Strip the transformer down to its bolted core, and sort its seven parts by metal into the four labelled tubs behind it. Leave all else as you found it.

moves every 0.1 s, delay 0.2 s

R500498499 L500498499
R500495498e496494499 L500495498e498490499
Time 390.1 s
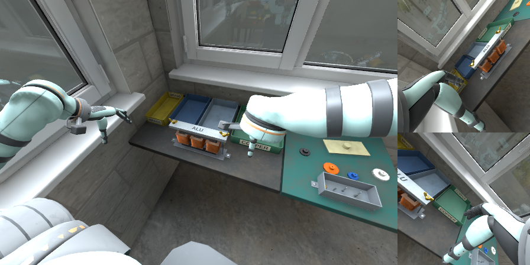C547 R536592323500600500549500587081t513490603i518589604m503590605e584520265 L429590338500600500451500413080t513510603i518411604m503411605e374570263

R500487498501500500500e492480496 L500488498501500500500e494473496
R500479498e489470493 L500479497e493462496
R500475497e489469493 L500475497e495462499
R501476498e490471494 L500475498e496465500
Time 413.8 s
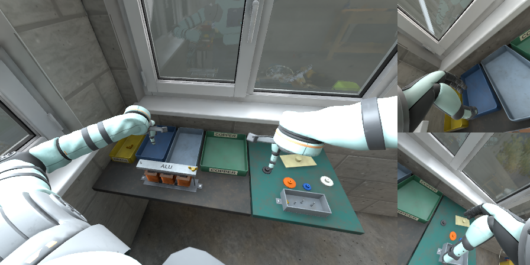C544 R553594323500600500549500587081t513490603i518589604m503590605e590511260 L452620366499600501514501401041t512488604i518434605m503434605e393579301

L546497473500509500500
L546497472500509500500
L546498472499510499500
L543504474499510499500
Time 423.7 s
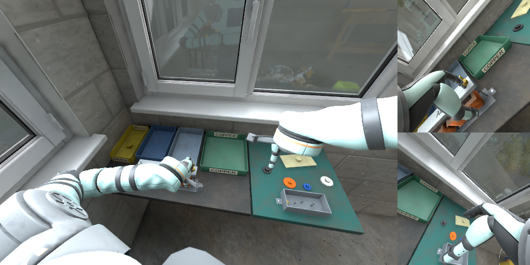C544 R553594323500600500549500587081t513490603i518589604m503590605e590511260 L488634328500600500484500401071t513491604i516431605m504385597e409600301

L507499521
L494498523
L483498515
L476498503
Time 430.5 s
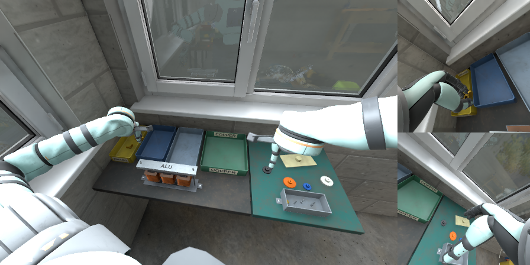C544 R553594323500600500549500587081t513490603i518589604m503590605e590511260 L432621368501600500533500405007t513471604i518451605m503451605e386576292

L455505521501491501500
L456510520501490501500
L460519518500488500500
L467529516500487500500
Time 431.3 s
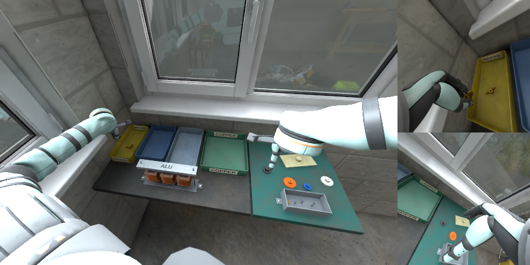C544 R554594323500600500549500587081t513490603i518589604m503590605e590511260 L398639384501600500562500422007t513471604i518451605m503451605e390582293

L503542498
L503534498501499500500i499509496m501504498
L503524499
L502515499
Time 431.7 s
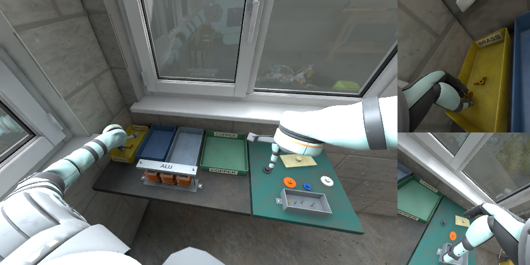C544 R554594323500600500549500587081t513490603i518589604m503590605e590511259 L397659384500600500570500428007t513471604i518451605m503451605e398594296

L502506499
L501500499
Lt500492498i500506498m500503499
hold
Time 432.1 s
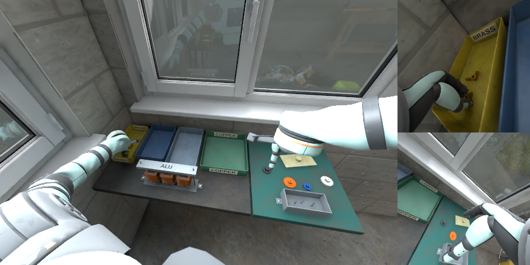C544 R554594323500600500549500587081t513490603i518589604m503590605e590511260 L398665384500600500570500428007t513471604i517451605m504452605e402597297

Lt500494498i500505498m500502499
Lt500497500i500502500m500501500
L500499498t501500500i500499500m500499500
Lt501501500i500498500
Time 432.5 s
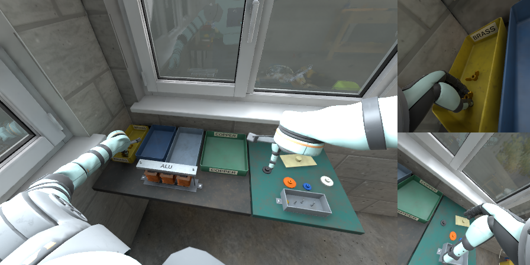C544 R554594323500600500549500587081t513490603i518589604m503590605e590511260 L398666384500600500570500428007t512472605i517451605m504452605e402597297

Lt501501499i499498499m500498499
L501498499t500502500i499498500m500497500
Lt500505500i500494500m500493500
Lt500505500m500493501
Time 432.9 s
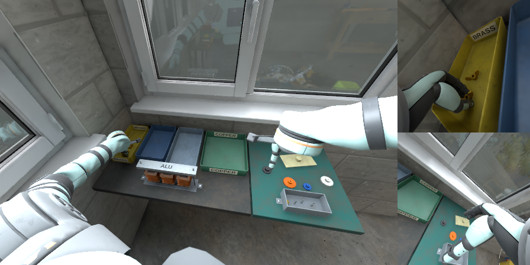C544 R554594323500600500549500587081t513490603i518589604m503590605e590511260 L398666384500600500570500428011t513473605i517449605m504450605e402597297

Lt500502500i501498500m500498500
L500491499t500504500i500496500m500496500
L500481499t500508500i500492500m500492500
L500469498500503500500t500514500i500486500m500486500
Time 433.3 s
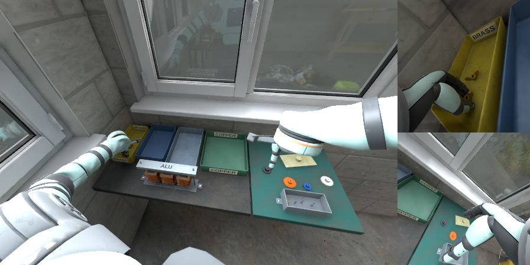C544 R553594323500600500549500587081t513490603i518589604m503590605e590511260 L398666384500600500570500428020t513477605i518444605m504444605e402597297

L501458498500507500500t500515500i500485500m500485500
L501452499500510500500e478472495
L501450499500512500500
L506451495500514500500
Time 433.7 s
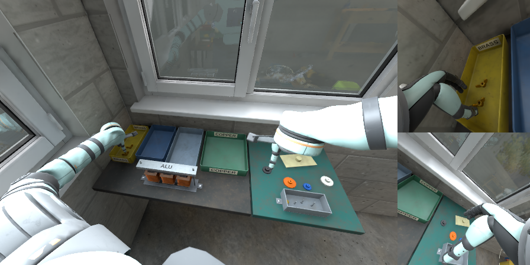C544 R554594323500600500549500587081t513490603i518589604m503590605e590511260 L398651384500600500564500423048t512490605i517430605m504430605e396592295

L514454490500516500500
L523461485499517500500
L532470479499516500500
L538479475500514499500
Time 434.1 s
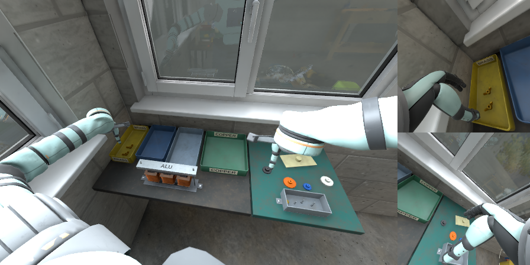C544 R554594323500600500549500587081t513490603i518589604m503590605e590511260 L402631381500600501546501411055t512494605i517427605m504427605e387578291

L541486474500513499500
L542491473499512500500
L542495473499511500500
L543497472500511499500
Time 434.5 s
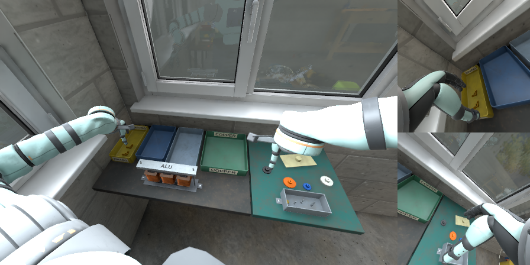C544 R554594323500600500549500587081t513490603i518589604m503590605e590511260 L419623371499600501526501403055t512494605i517427605m504427605e382572287

L543497472500512499500
L543497473499512499500
L543497473499512499500
L543497472500512499500
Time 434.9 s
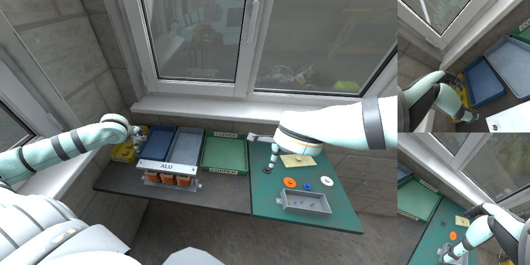C544 R554594323500600500549500587081t513490603i518589604m503590605e590511260 L438622359499600501508501400055t512494605i517427605m504427605e382572287

L543498472500512499500
L539508476500511500500
L532522481500509500500
L520529487499506499500
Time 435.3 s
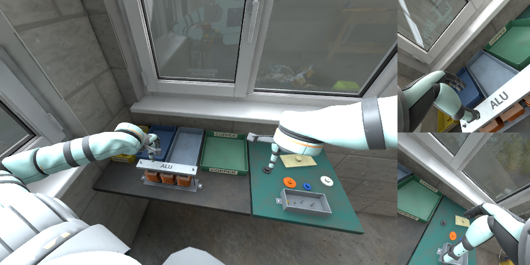C544 R553594323500600500549500587081t513490603i518589604m503590605e590511260 L456622348499600501490501401055t512494605i517427605m504427605e385575292

L508530493
L502524497
L501517499
L501509499
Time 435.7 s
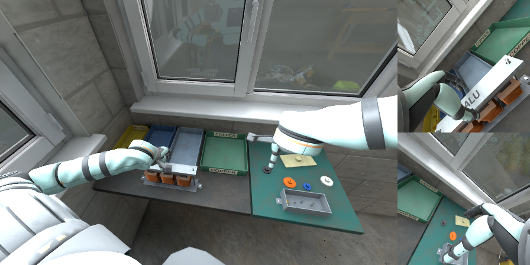C544 R553594323500600500549500587081t513490603i518589604m503590605e590511260 L463635343500600500483500401055t512494605i517427605m504427605e390586291

hold
L500499499
hold
Li500501500
L500498498t500496500i500506500m500505500
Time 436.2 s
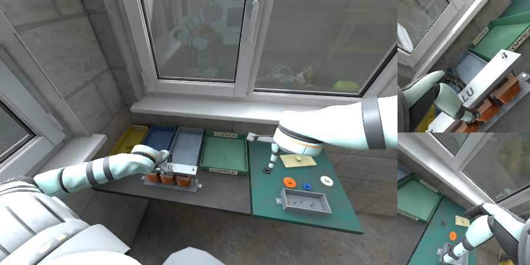C544 R553594323500600500549500587081t513490603i518589604m503590605e590511260 L464639343500600500483500401055t512495605i517427605m504427605e391589290

hold
Lt500496500i500505500m500505500
Lt500496500i500505500m500505500
Lt500496500i500505500m500505500
Lt500496500i500505500m500505500
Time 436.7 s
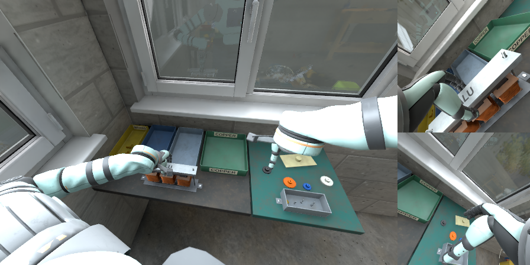C544 R553594323500600500549500587081t513490603i518589604m503590605e590511260 L463639343500600500483500401047t513491605i517432605m504431605e391589290

Lt500496500i500505500m500505500
Lt500496500i500499500m500505500
Lt500499500m500505500
Lt500495499i500503499m500501499
